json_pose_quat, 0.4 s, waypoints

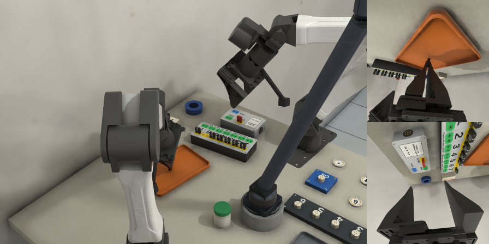R 244 -224 123, 57 10 -81, -17 99 0, 75. L 273 40 32, 22 -54 -81, 92 38 -1, 5. Camera -437 639 846, 59 -55 -59, -71 -70 -6
{"right": {"position": [0.244, -0.224, 0.123], "rotation": [0.303, -0.082, 0.949, 0.025], "gripper": 0.075}, "left": {"position": [0.273, 0.040, 0.032], "rotation": [0.251, 0.528, 0.793, -0.173], "gripper": 0.005}}

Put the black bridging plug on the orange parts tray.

{"right": {"position": [0.253, -0.237, 0.126], "rotation": [0.302, -0.082, 0.949, 0.026]}, "left": {"gripper": 0.000}}
